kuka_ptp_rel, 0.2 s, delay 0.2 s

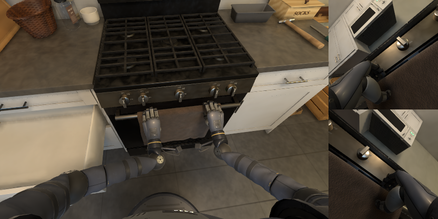R joints 8 35 -49 77 -109 -50 148, 566 -236 763, 90 8 -42, 42 4 91, 44, tips 15 17 124, 21 76 125, 4 76 125, -13 76 122, -27 77 109. L joints 25 11 -82 69 -79 -81 119, 543 25 762, 90 8 -42, -42 -4 -91, 43, tips 15 -18 124, 21 -76 125, 4 -76 125, -12 -77 122, -27 -79 109. Torso joints 695. Base. Camera 123 -4 1396, 58 -3 -81, -5 -100 0

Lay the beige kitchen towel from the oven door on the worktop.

R: GRIP(29.9)
R: SET_thumb({thumb_x 0.0, thumb_y 2.5, thumb_z 0.1})
R: SET_index({index_x 0.0, index_y -3.3, index_z 0.0})
R: SET_middle({middle_x 0.0, middle_y -3.3, middle_z 0.0})
R: SET_ring({ring_x 0.0, ring_y -3.3, ring_z 0.0})
R: SET_little({little_x 0.0, little_y -3.4, little_z 0.0})
L: GRIP(30.8)
L: SET_thumb({thumb_x 0.1, thumb_y -1.5, thumb_z 0.0})
L: SET_index({index_x 0.0, index_y 3.3, index_z 0.0})
L: SET_middle({middle_x 0.0, middle_y 2.8, middle_z 0.0})
L: SET_ring({ring_x 0.0, ring_y 3.3, ring_z 0.0})
L: SET_little({little_x -1.0, little_y 3.3, little_z 0.0})
